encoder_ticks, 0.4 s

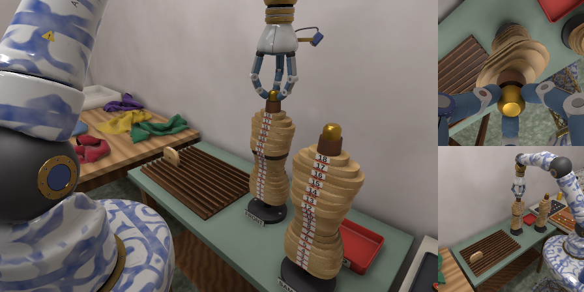R joints -30 31 -43 80 21 78 143, 558 15 1117, 0 1 -100, -92 -40 0, 23, tips 0 -19 146, 17 10 146, -18 9 145. Torso joints 569. Base. Camera 59 -337 1275, 60 67 -44, 73 -68 -4
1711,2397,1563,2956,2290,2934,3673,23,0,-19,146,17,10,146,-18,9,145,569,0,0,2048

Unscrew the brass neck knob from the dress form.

1786,2364,1689,2959,2221,2914,3140,7,0,-4,138,-4,-3,133,2,0,134,570,0,0,2048
